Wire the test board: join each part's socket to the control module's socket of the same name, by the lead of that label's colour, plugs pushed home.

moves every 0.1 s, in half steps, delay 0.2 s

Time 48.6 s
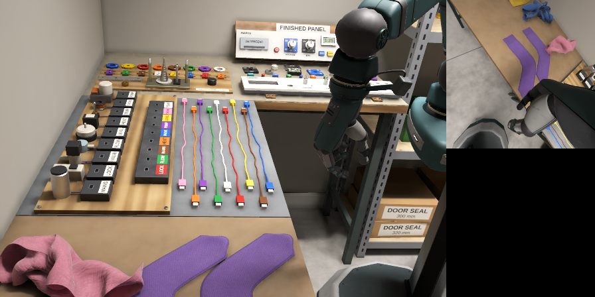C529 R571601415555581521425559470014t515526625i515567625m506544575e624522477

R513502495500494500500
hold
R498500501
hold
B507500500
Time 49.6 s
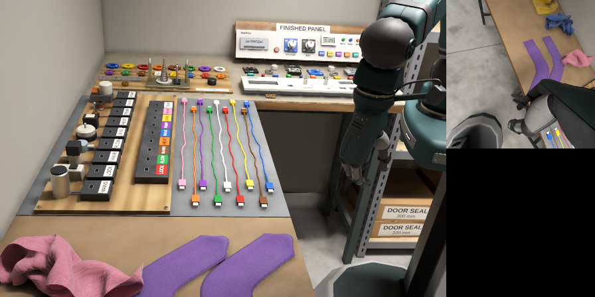C529 R570602414552580529430560461014t515526625i515567625m506544575e614521479

B563500497
B563500497
B561500497
B557500497
B549500497
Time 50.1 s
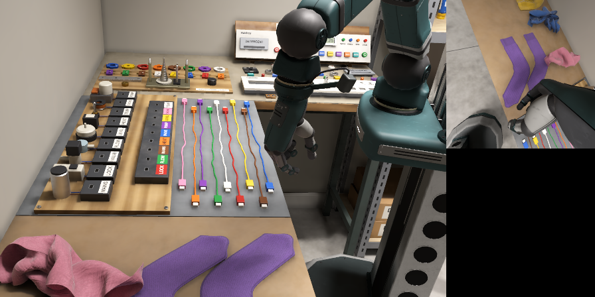C529 R537602422553580528430560462014t515526625i515567625m506544575e582521487

B538500497
B526500498
B514500499
B504500498
B500500493
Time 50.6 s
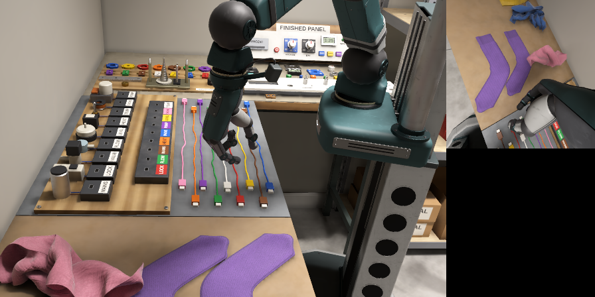C529 R516602428553580528429560463014t515526625i515567625m506544575e565521491

B499500485
B500500476
R497500503 B500500467
B500500460
B500500453
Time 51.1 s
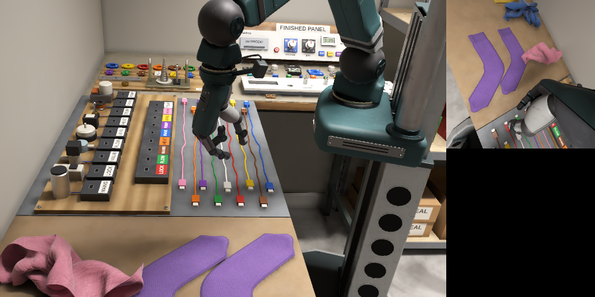C529 R509602433555580525427560467014t515526625i515567625m506544575e561521495

B500500446
B500500440
R499500503 B500500434
B500500430
B500500425
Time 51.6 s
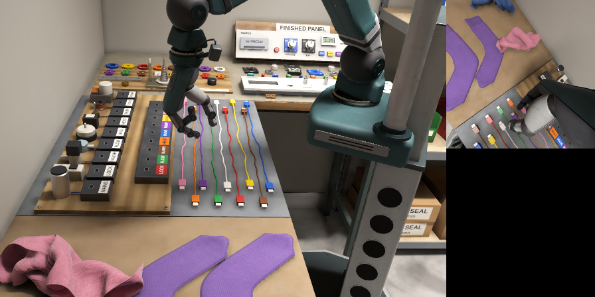C529 R495602453558580515423560480014t515526625i515567625m506544575e557521504

B500500422
B500500419
B500500417
B500500416
B500500417
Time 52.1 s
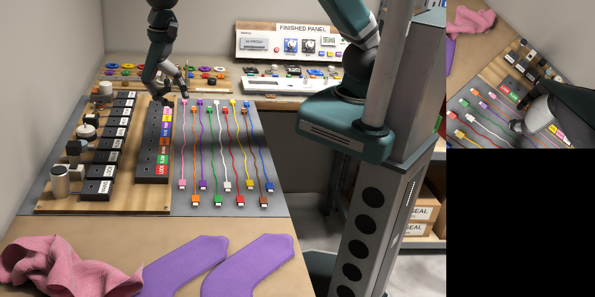C529 R478602493560580497420560504014t515526625i515567625m506544575e552521524

B500500416
B500500417
B500500420
B500500423
B500500426
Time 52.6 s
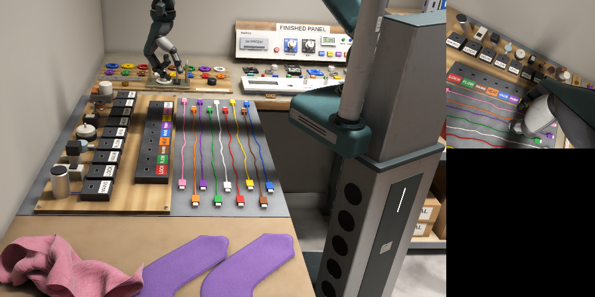C529 R474602537556580478425560529014t515526625i515567625m506544575e554521543

B500500431
B500500436
B500500441
B500500448
B501500456
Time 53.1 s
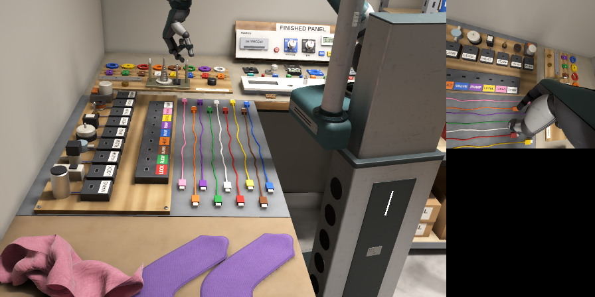C529 R480602570549580466434560546014t515526625i515567625m506544575e559521555

B500500463
R499500498 B500500470
B500500477
B500500486
R499500498 B499500494
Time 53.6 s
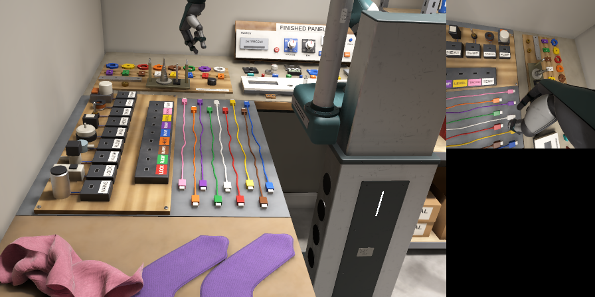C529 R489602591543580458443560556014t515526625i515567625m506544575e564521564

B492500499
R499498498 B477500501
B463500501
B457500501
B462500501
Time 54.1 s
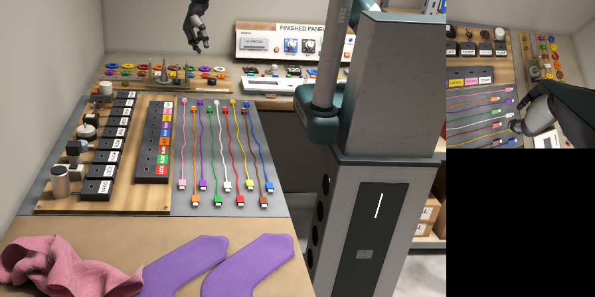C529 R491602588542580457444560557014t515526625i515567625m506544575e566521556

B476500500
hold
hold
hold
hold
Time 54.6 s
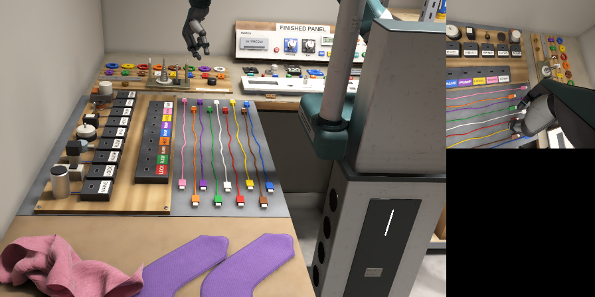C529 R491602573542580457444560557014t515526625i515567625m506544575e566521545

hold
hold
hold
hold
R496512506505490507500
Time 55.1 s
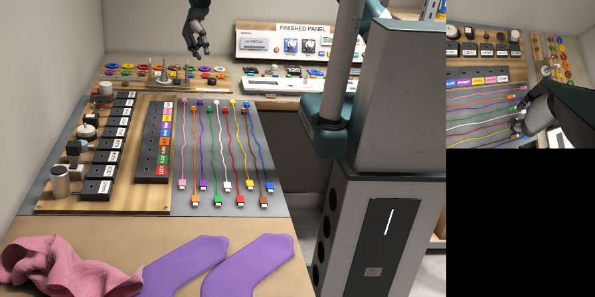C529 R491602574542580457444560557014t515526625i515567625m506544575e566521545

R488526515508476516500
R483540523515462524500
R478552527522452530500
R477558530529448532500
R477560530533450531500
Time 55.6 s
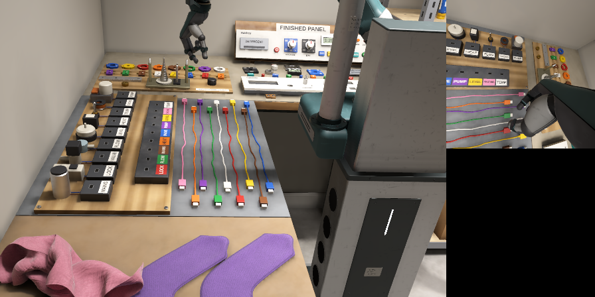C529 R489607577540586469430550550014t515526625i515567625m506544575e567521545

R477560530534450530500
R479560531538452527500
R479560531541454525500
R481560528544456522500
R484554525541464519500
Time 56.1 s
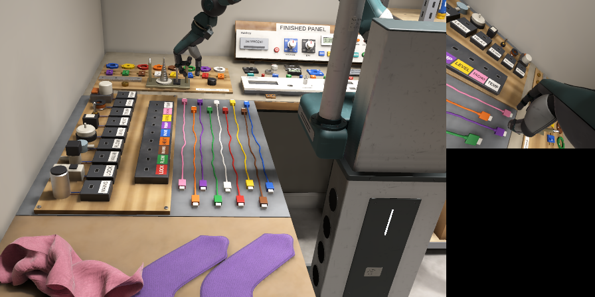C529 R481625588517597516402514516014t515526625i515567625m506544575e567521546

R488542519533474514500
R493522511518486508500
hold
hold
R502500499500500500500
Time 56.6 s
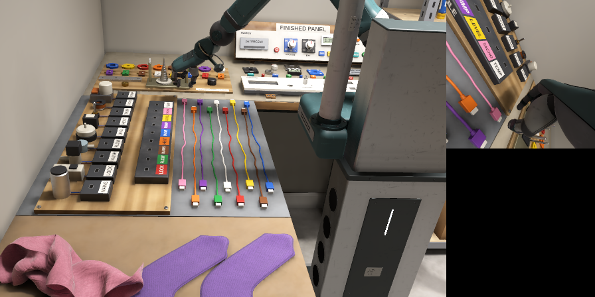C529 R477635594498590543400501494014t515526625i515567625m506544575e563525548

R502502499
R502512495
R504522492
R505532490
R507538489500498500500
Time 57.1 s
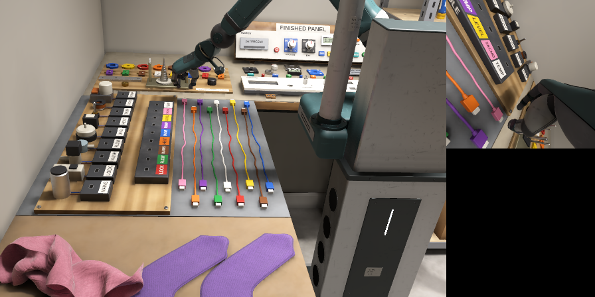C529 R477638593497590544400500493014t515526625i515567625m506544575e562526548

R505536492
R502528495
R501520497
R502516499
R500512500
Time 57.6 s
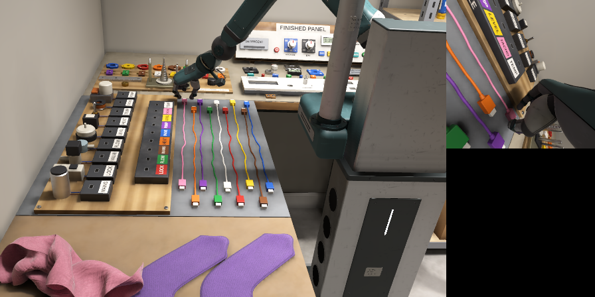C529 R478646591497590544400500493014t515526625i515567625m506544575e559529550

R500510500
hold
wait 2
R500502500
R500504500
hold
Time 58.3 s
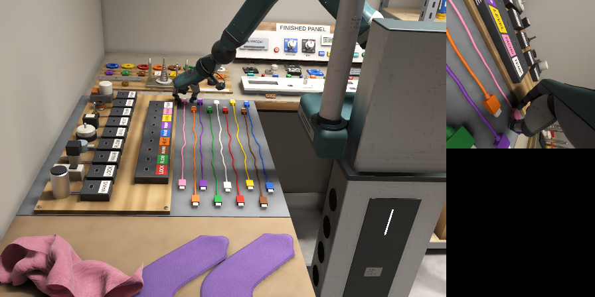C529 R478648591497590544400500493014t515526625i515567625m506544575e558530550

hold
Ri500502501
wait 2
R500502500i500502500
R500504500
Ri500503500
hold
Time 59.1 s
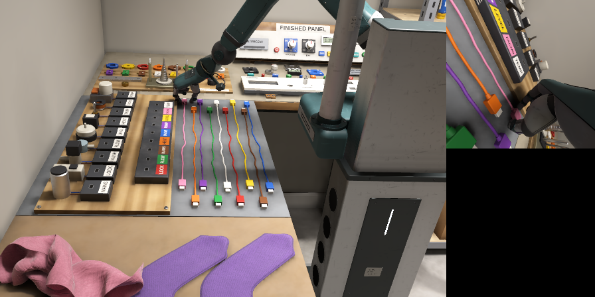C529 R478649591497590544400500493014t515526625i515566625m506544575e557531550

hold
R500502500500500500500i500504501
R500504500
Ri500504501
R498506501
Ri500505501
hold
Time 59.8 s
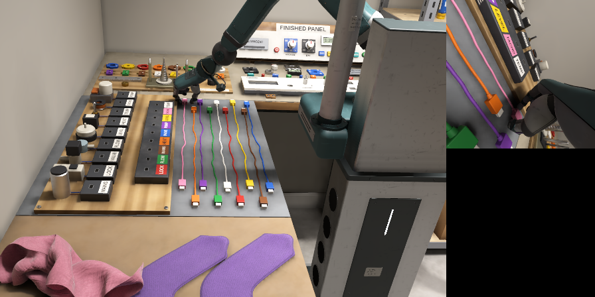C529 R478649591496590544400500493014t515526625i515566625m506544575e557531550

hold
R500504500
Ri500506501
Rt500501499
Ri499506500
Ri499507501
Rt500499500
Rt500503501i500499501
Ri501496500
Rt500504500i501494500
Rt501507500i501493500
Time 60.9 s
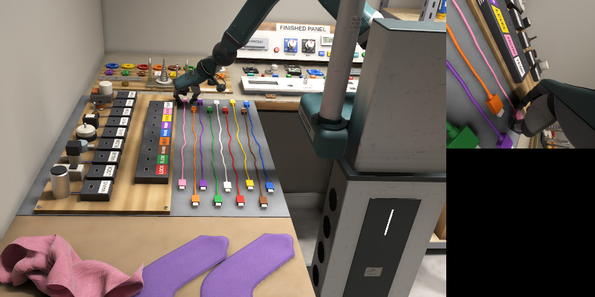C529 R478649591496590544400500493012t515527625i515565626m506544575e557531550

Ri501493500
Rt500505500i501492499
R503504501t500504499i501493498m500500499
Rt501509497i502488496m500500497
Rt502514495i503483494
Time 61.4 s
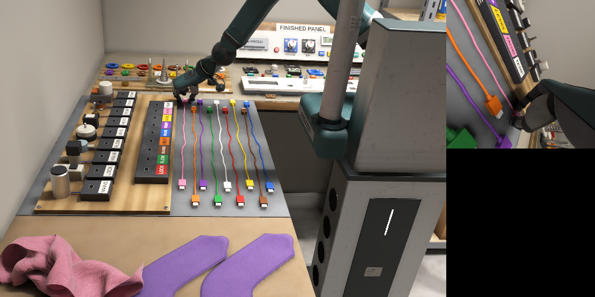C529 R478649591496590544400500492006t515532625i515562627m506544575e557531550

Rt502515495m500500497
Rt501516495i503482494m500500497
Rt501515495m500500497
Rm500500497
hold
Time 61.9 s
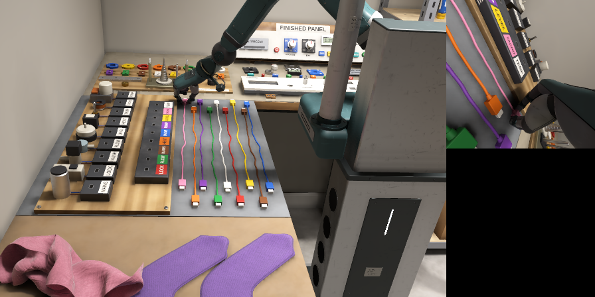C529 R478649591496590544400500493004t515533624i516561626m506544570e557531550

Rm500500497
R503502501
R503498501m500500497
R503490501
R501474502t502513496i502485495m500500497
R500462500499502503500t501509498i501490497m500501498
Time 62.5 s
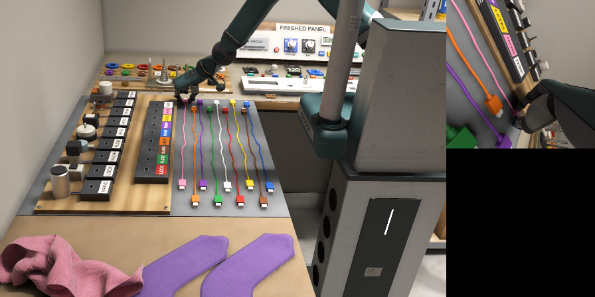C529 R478649591497590544400500493004t515533624i516560626m506544565e557531550

R501454497490512508500t501507498i501491497
R502452495482524515500t501508498
R504462492476530522500m500500501
R503476490474534527500i501492498
R503484490472534527500
